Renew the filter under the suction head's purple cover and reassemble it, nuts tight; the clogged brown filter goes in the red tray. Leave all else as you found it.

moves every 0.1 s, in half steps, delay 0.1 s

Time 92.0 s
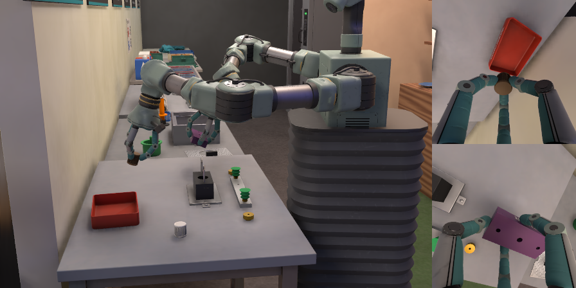C515 R484612674459591498489498599058t500466646i534520647m467520647e531538738 L434601587466594500462486409024t500518645i517490646m481489646e511555546

L415550447499500518500
L437582462499500516500
L462606476
L483616490500500506500
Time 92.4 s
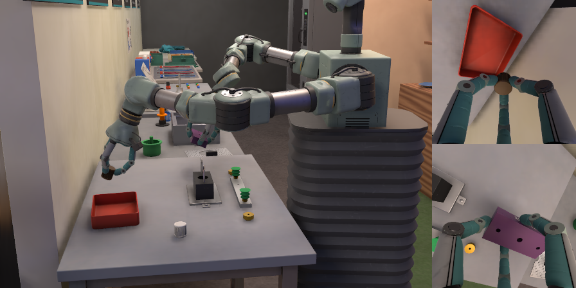C515 R484612674459591498489498599058t500466646i534520647m467520647e531538738 L421611580459591500463483409024t500518645i517490646m481489646e510561549

L496612496
L500590500500500503500
L504566501t500478487i468517477m533518477
L504540501t500492496i488507494m513507494
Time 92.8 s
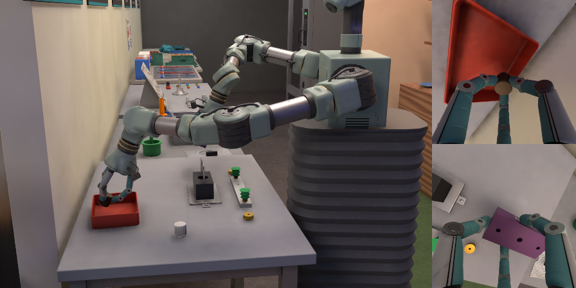C515 R484612673459591498489498599058t500466646i534520647m467520647e531538738 L419632579457590500463482409025t500518645i517489646m481489646e511574552

L504526501t500501500i501500500m499500500
Lt500502500i502499500m498499500
Lt500502500i502498500m498499500
Lt500503500i502498500m497498500
